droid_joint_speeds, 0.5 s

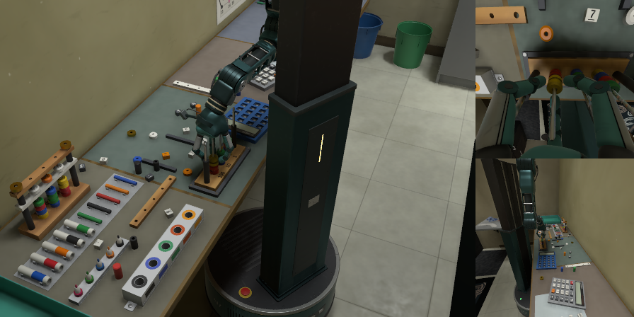R joints -108 -20 105 -16 -47 -153, 21 243 87, -3 2 -100, -3 -100 -2, 35, tips 0 -26 152, 22 13 152, -22 13 152. Torso joints 829. Base. Camera -925 877 1008, 61 -47 -63, -61 -80 0

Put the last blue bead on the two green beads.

[0.01, -0.03, 0.43, 0.08, -0.38, -0.14, 0.75, 0.000, 0.000, 0.000, 0.000, 0.000, 0.000, 0.000, 0.000, 0.000, 0.000, 0.000, 0.000, 0.000]
